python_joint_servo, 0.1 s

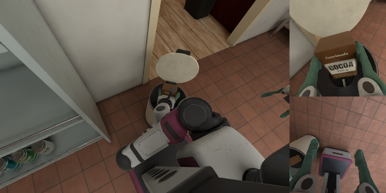R joints 90 -8 26 -164 108 -148, 521 84 569, 0 0 -100, 0 -100 0, 100. L joints -62 5 136 -36 -30 -111, 174 408 420, 66 54 -52, 70 -69 17, 91. Torso joints 287. Camera -173 164 1134, 26 36 -90, 88 -47 7
right.servo_j([1.574, -0.145, 0.450, -2.857, 1.879, -2.589])
right.gripper.move(0.100)
left.servo_j([-1.078, 0.088, 2.377, -0.631, -0.525, -1.935])
left.gripper.move(0.091)
torso.move(0.287)

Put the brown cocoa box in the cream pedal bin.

right.servo_j([1.573, -0.145, 0.453, -2.857, 1.880, -2.589])
left.servo_j([-1.026, 0.081, 2.341, -0.400, -0.624, -2.158])
left.gripper.move(0.082)
